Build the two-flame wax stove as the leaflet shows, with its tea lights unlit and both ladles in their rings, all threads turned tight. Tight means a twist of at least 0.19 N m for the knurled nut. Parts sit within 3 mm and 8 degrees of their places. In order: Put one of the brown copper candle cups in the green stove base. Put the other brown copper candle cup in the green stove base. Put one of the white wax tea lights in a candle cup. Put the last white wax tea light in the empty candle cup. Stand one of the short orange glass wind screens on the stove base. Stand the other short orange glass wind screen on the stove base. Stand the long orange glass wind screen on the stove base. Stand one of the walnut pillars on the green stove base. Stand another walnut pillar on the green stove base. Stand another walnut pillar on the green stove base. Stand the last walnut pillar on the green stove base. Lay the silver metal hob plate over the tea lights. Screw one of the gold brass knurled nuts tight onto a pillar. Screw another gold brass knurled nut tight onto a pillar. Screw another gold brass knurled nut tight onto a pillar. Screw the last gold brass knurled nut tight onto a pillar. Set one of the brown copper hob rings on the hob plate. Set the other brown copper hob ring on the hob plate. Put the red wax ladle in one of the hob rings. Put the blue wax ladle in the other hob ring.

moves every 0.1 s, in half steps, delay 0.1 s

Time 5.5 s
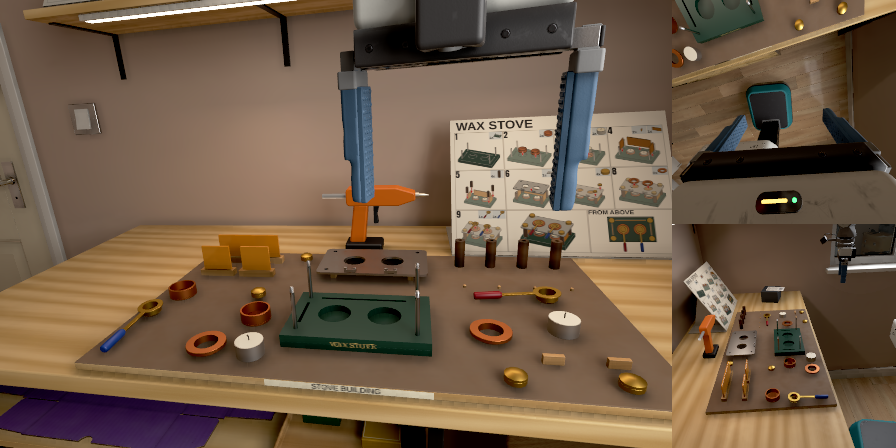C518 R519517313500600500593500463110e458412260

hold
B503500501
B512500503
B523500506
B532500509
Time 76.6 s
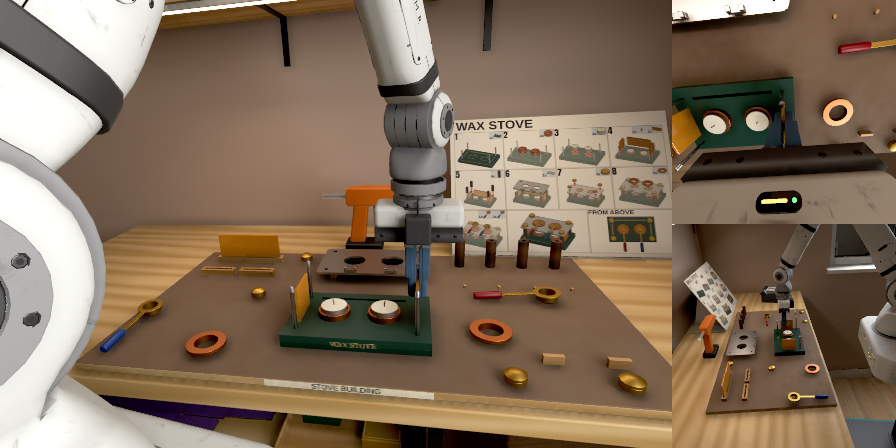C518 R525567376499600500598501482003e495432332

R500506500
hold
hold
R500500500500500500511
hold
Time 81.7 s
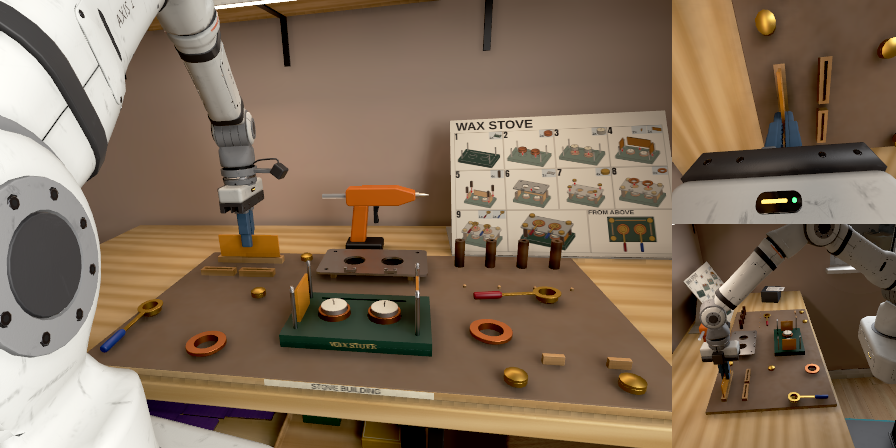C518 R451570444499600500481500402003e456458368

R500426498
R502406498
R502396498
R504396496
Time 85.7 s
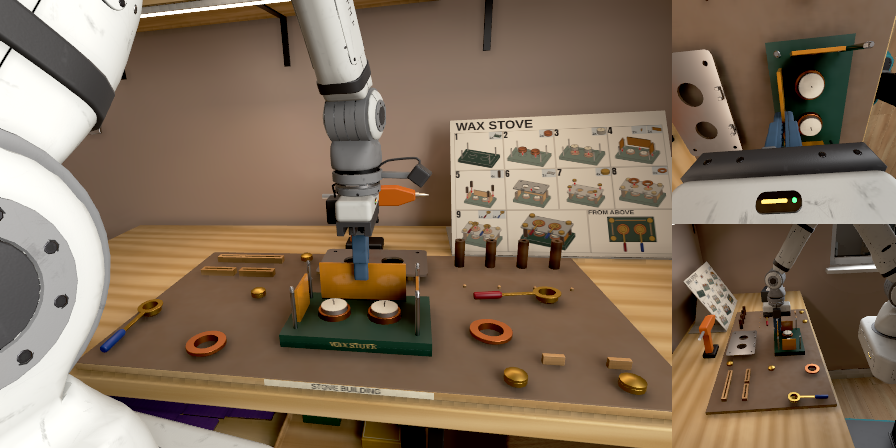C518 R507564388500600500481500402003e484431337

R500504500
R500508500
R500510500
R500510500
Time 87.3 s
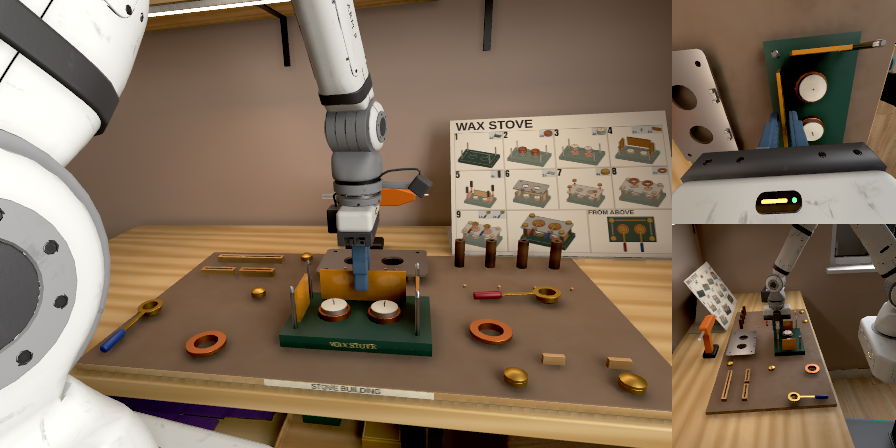C518 R507567388500600500481500402014e485432338

R502440502500498500500
R508426505500494500520
R530438522498480500500
R553460543498464500500
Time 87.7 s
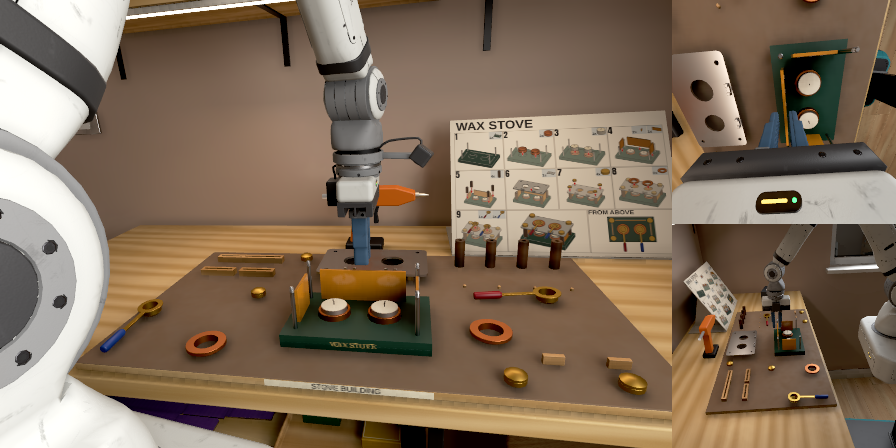C518 R508556389500600500484500401014e482427332

R572484557500454500500
R578496561500448500500
R578500559500446500500
R578500561500446500500
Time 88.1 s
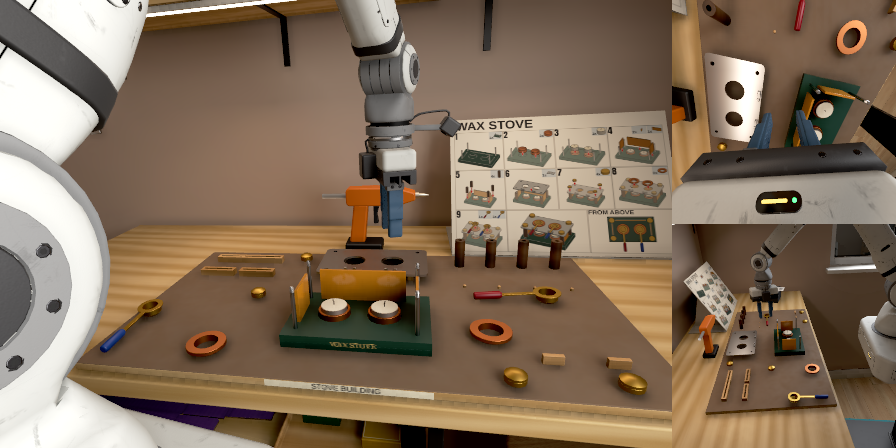C518 R522550400499600500516500401034e489432337

R578500563500446500500
R578500563502446500500
R578500561502446498500
R576504559500448498500
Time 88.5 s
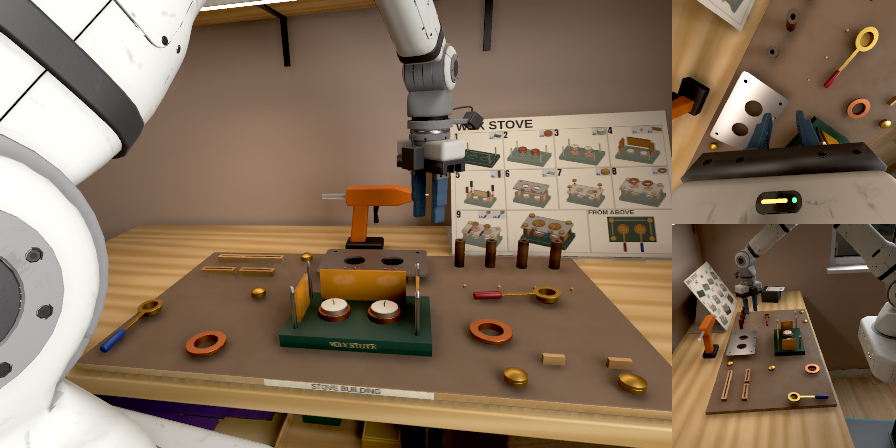C518 R541550415499600500558501419034e500447348

R568520552500456500500
R555538540502464500500
R530544524502478498500
R509540509
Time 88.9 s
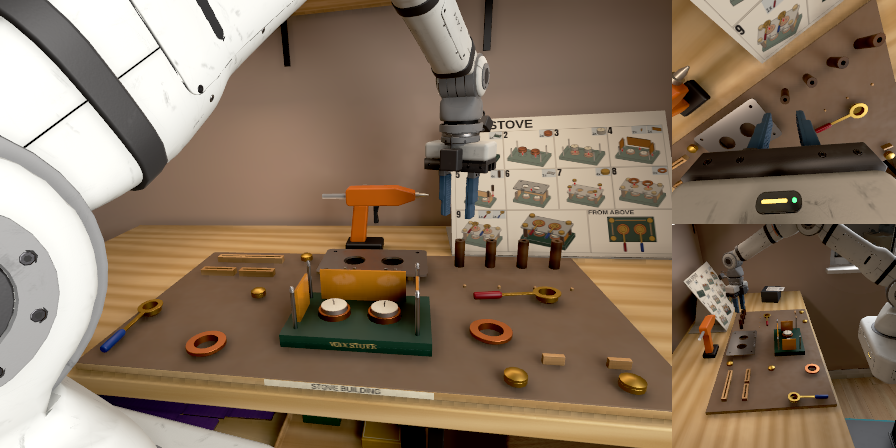C518 R554556426499600500581501441034e508461355

R500524502
hold
hold
hold
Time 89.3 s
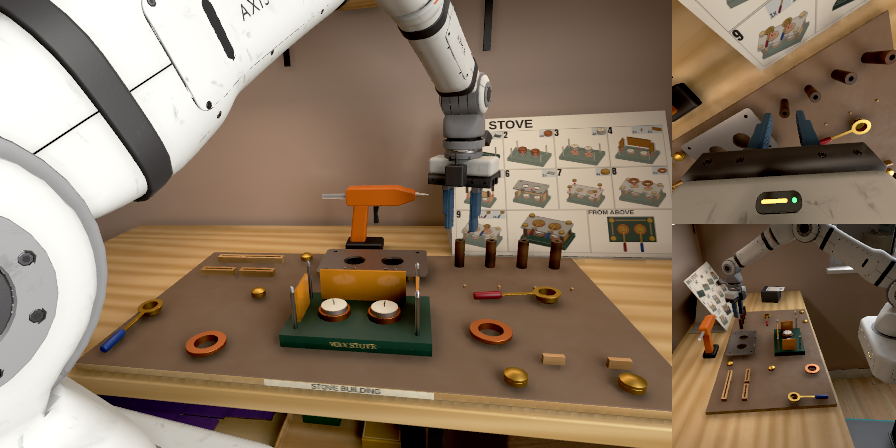C518 R555560426500600500581500442034e508462356

hold
hold
R500512500
R500524500
R500530500
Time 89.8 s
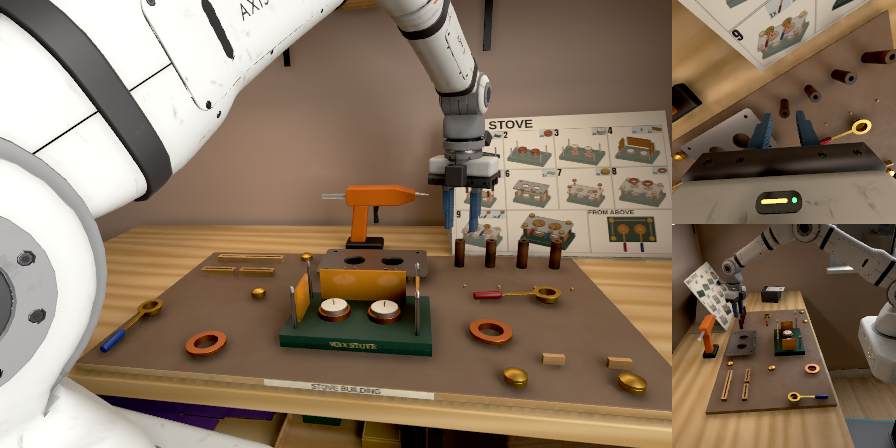C518 R555561426500600500581500442034e508463356

R502530502
R500528500
R500524500500500502466
R500512500
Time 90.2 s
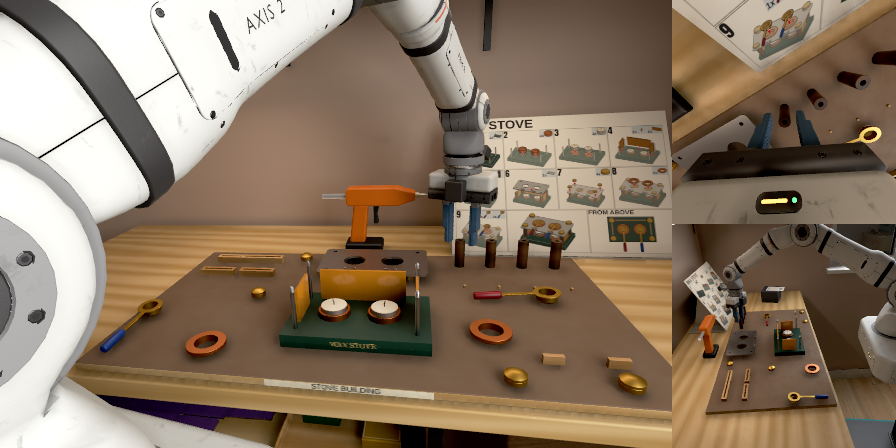C518 R555569426500600500581500442034e510467358

R500504500
hold
hold
hold
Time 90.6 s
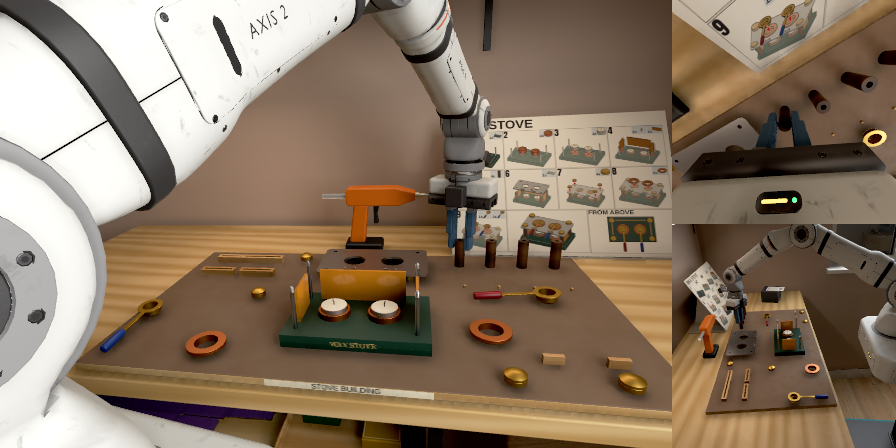C518 R555570426499600500581501442017e510467358

hold
hold
R500480500
R498456498500498500500
R487428493500492500500
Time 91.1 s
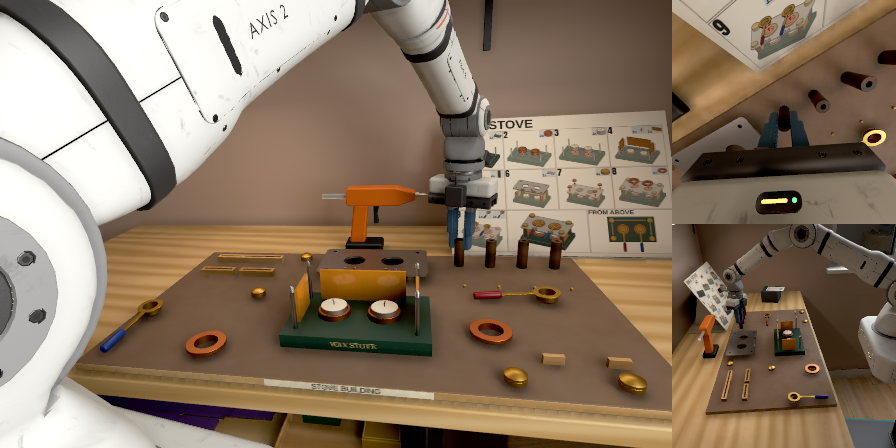C518 R555567426499600500581501442016e509465357

R473414486500486500500
R450416475500476500500
R430432467500466500500
R415452460500458500500
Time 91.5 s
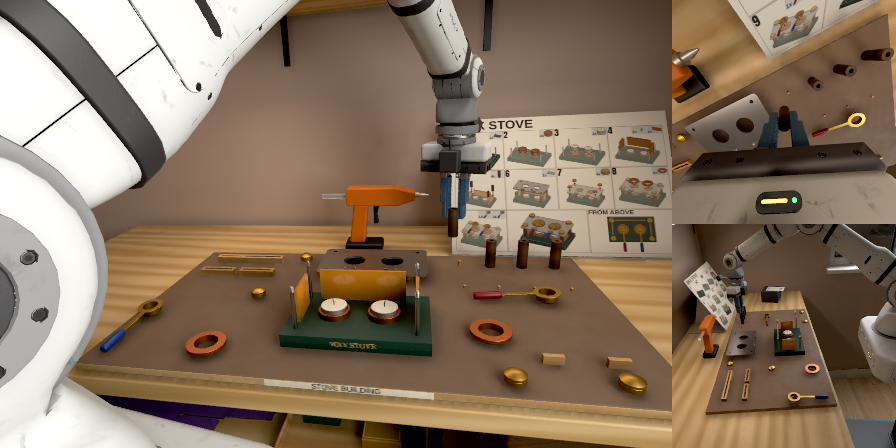C518 R549552423499600500587501451016e504454352

R409468454500452500500
R405480452498450500500
R403488454498450500500
R403496454498452502500
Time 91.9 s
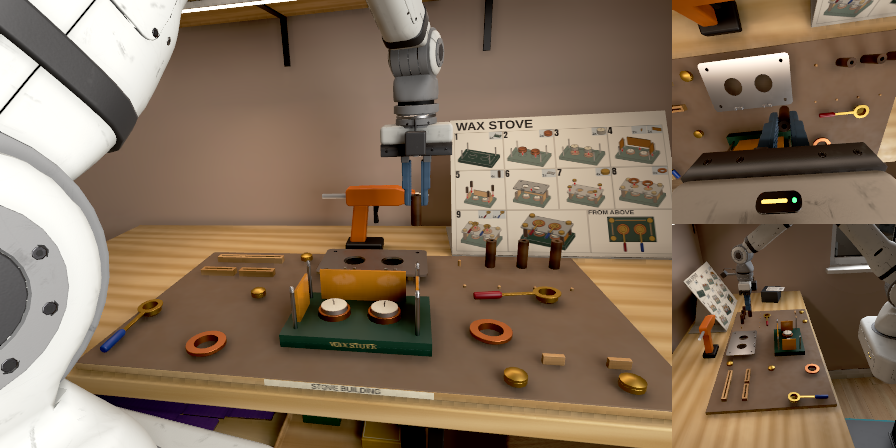C518 R529544414500600500599500484016e492438343

R403500452500452502500
R403500452500450502500
R401502452500450500500
R403506454500452500500
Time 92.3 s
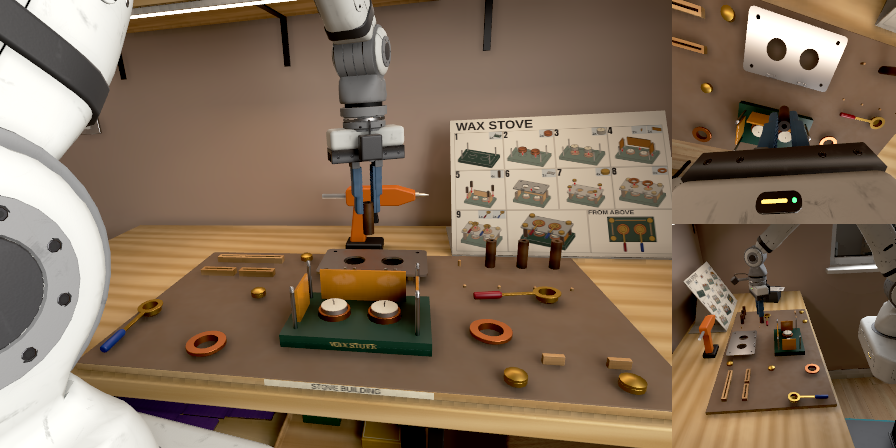C518 R505544402500600500597500526016e478426332

R409508456498454500500
R430512467498464502500
R455514479500476502500
R479510489500488502500
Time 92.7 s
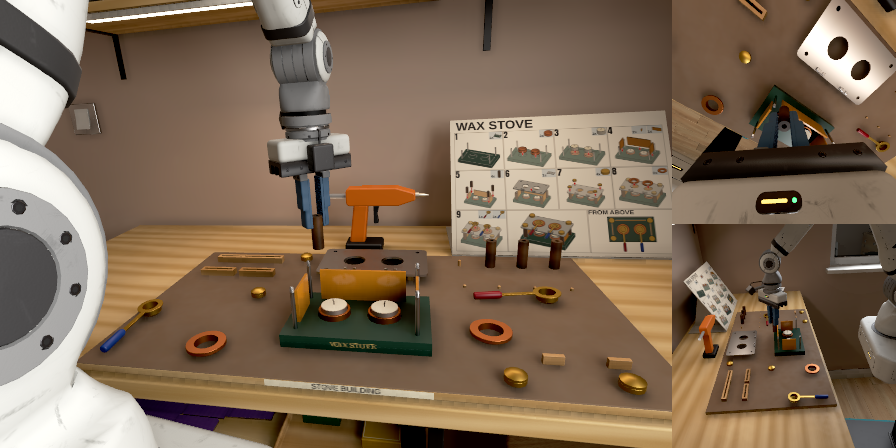C518 R488546393500600500584500554016e471423328

R494504496
R498500500500500500500
hold
hold
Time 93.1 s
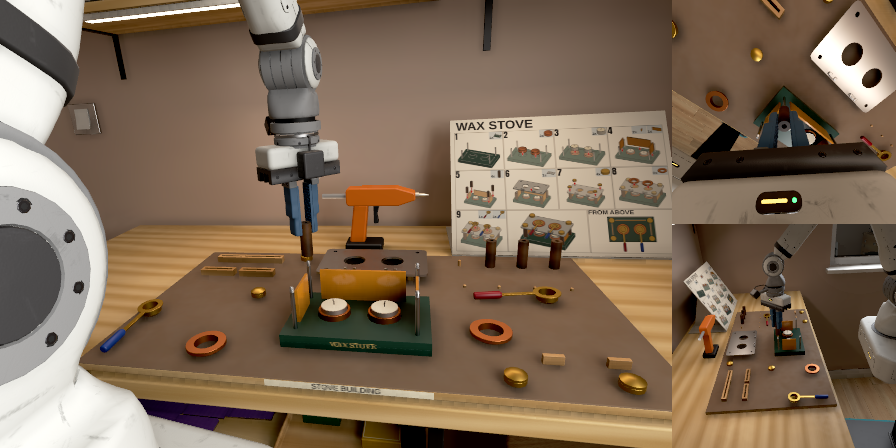C518 R486547392499600500582501557016e471423328

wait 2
R500506498
R500510498
R500512500
R500514500
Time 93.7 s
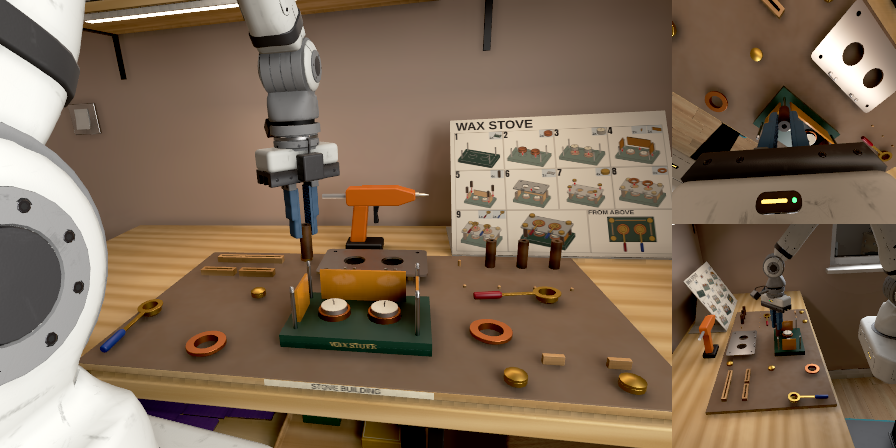C518 R486548392499600500582501557016e471423329

R500522500
R500532500
R500544500
R500552500
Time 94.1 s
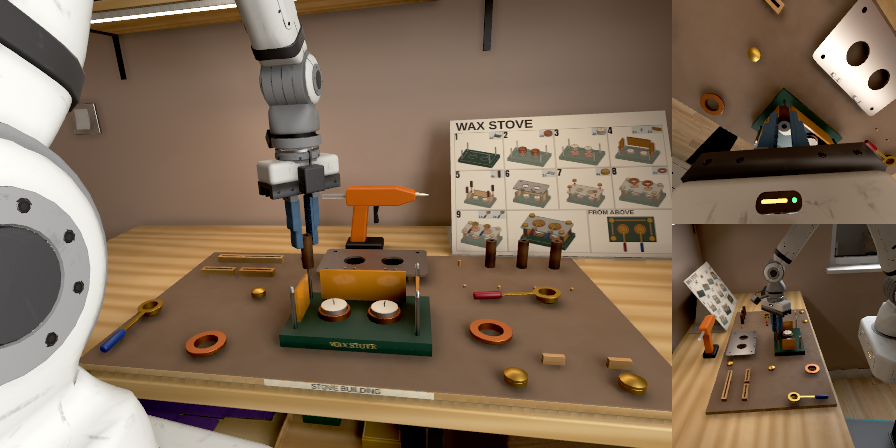C518 R486554392499600500582501557016e472426334

R500548498
R500538498
R500524500
R500512500
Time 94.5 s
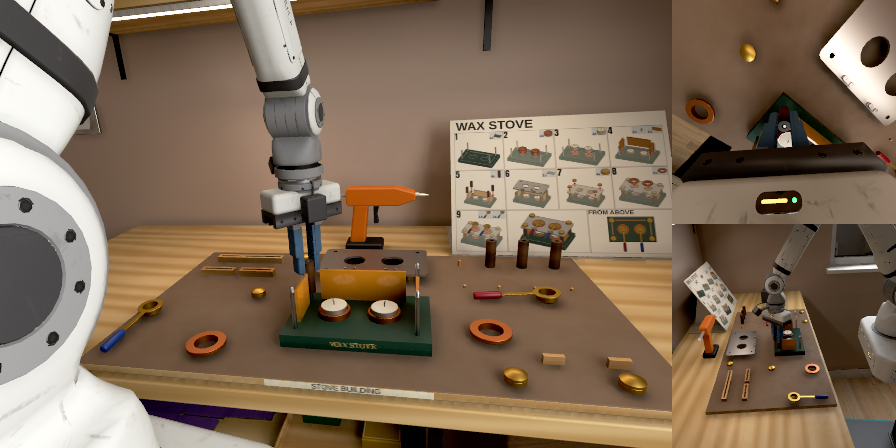C518 R486564392499600500582501557016e474430339

R498504500
hold
R500500500
hold
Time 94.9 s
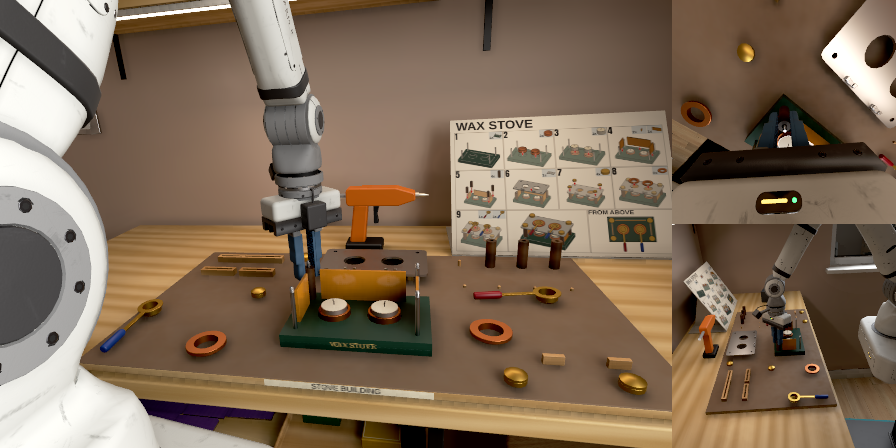C518 R486565392500600500582500557016e474430340

R500500500500500500510
R500500500500500500509
hold
hold
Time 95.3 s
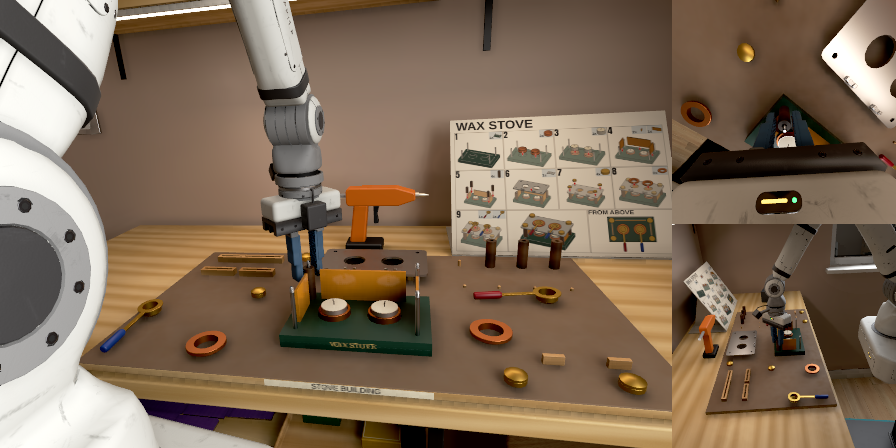C518 R486565392499600500582501557025e474430340

R500496500
R500480500
R500460500
R502434500
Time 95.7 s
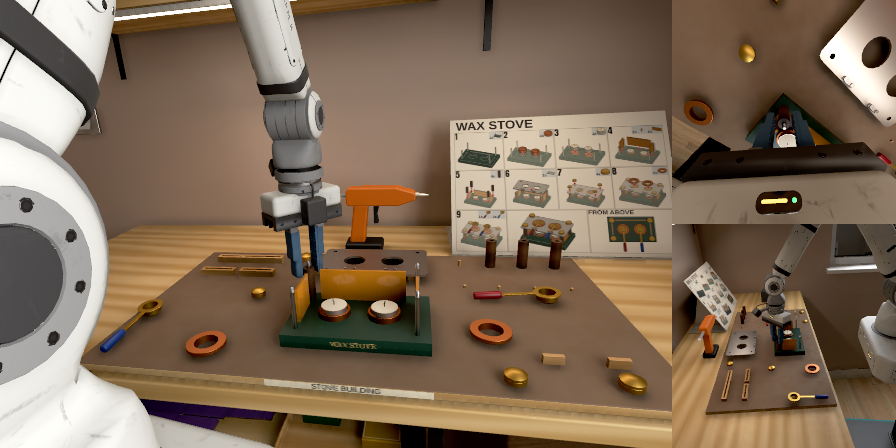C518 R486561392499600500582501557025e473428337

R508414501500502500509
R529416508500508500500
R551434519498514500500
R574464529498520500500
